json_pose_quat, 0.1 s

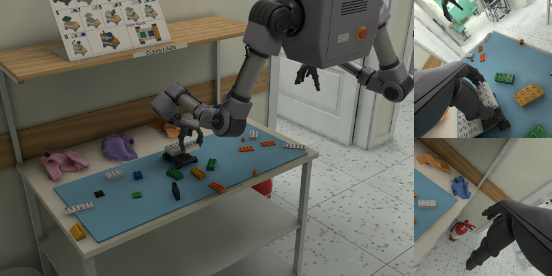R 330 -310 237, 0 0 -100, 100 0 0, 96, tips 15 -12 123, 26 105 124, 5 106 125, -16 106 122, -40 102 103. L 393 283 100, 0 0 -100, 2 100 0, 57, tips 14 -11 124, 24 -83 126, 5 -83 125, -12 -41 57, -27 -39 52. Base. Camera -948 1187 935, 72 -53 -44, -60 -80 -1
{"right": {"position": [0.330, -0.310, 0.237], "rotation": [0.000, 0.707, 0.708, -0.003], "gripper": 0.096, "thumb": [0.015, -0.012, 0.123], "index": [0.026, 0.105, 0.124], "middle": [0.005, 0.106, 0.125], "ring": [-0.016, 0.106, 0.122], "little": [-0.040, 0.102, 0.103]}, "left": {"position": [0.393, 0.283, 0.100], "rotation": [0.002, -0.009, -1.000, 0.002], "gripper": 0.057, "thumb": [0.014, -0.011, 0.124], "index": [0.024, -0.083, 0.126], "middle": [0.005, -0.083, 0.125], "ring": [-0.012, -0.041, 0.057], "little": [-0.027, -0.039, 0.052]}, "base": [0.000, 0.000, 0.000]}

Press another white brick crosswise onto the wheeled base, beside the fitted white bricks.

{"left": {"position": [0.424, 0.293, 0.097], "rotation": [0.000, -0.001, -1.000, -0.002], "gripper": 0.042, "thumb": [0.019, -0.049, 0.115], "index": [0.022, -0.063, 0.123], "middle": [0.005, -0.063, 0.120], "ring": [-0.012, -0.042, 0.056], "little": [-0.027, -0.040, 0.051]}}
